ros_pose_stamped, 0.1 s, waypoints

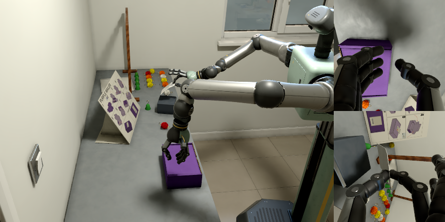R 719 -402 198, 93 -4 -37, 37 -2 93, 0, tips 0 -7 144, 23 78 145, 0 5 146, -23 82 144. L 676 336 190, 13 4 -99, 97 20 13, 20, tips 0 19 145, 23 -18 147, 0 -18 147, -23 -18 147. Base. Camera 626 1352 981, 7 -87 -49, -100 -9 1
right_pose: {position: {x: 0.7186, y: -0.4024, z: 0.1977}, orientation: {x: 0.600, y: 0.572, z: 0.388, w: 0.403}}
right_gripper: {position: 0.0000}
right_thumb: {thumb_x: 0.0000, thumb_y: -0.0071, thumb_z: 0.1437}
right_index: {index_x: 0.0230, index_y: 0.0777, index_z: 0.1447}
right_middle: {middle_x: 0.0000, middle_y: 0.0052, middle_z: 0.1459}
right_ring: {ring_x: -0.0230, ring_y: 0.0817, ring_z: 0.1436}
left_pose: {position: {x: 0.6755, y: 0.3357, z: 0.1900}, orientation: {x: 0.631, y: 0.773, z: 0.054, w: 0.038}}
left_gripper: {position: 0.0200}
left_thumb: {thumb_x: 0.0000, thumb_y: 0.0194, thumb_z: 0.1450}
left_index: {index_x: 0.0230, index_y: -0.0183, index_z: 0.1469}
left_middle: {middle_x: 0.0000, middle_y: -0.0183, middle_z: 0.1469}
left_ring: {ring_x: -0.0230, ring_y: -0.0183, ring_z: 0.1470}
base: {forward: 0.0000, left: 0.0000, turn_left: 0.000}

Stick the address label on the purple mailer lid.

right_pose: {position: {x: 0.7190, y: -0.4026, z: 0.1977}, orientation: {x: 0.600, y: 0.572, z: 0.388, w: 0.403}}
right_thumb: {thumb_x: 0.0000, thumb_y: 0.0054, thumb_z: 0.1373}
right_index: {index_x: 0.0230, index_y: 0.0778, index_z: 0.1446}
right_middle: {middle_x: 0.0000, middle_y: -0.0168, middle_z: 0.1339}
right_ring: {ring_x: -0.0230, ring_y: 0.0787, ring_z: 0.1446}
left_pose: {position: {x: 0.6757, y: 0.3362, z: 0.1899}, orientation: {x: 0.634, y: 0.771, z: 0.053, w: 0.038}}
left_gripper: {position: 0.0202}
left_thumb: {thumb_x: 0.0000, thumb_y: 0.0198, thumb_z: 0.1452}
left_index: {index_x: 0.0230, index_y: -0.0182, index_z: 0.1469}
left_middle: {middle_x: 0.0000, middle_y: -0.0182, middle_z: 0.1469}
left_ring: {ring_x: -0.0230, ring_y: -0.0182, ring_z: 0.1470}
base: {forward: 0.0006, left: 0.0007, turn_left: 0.000}
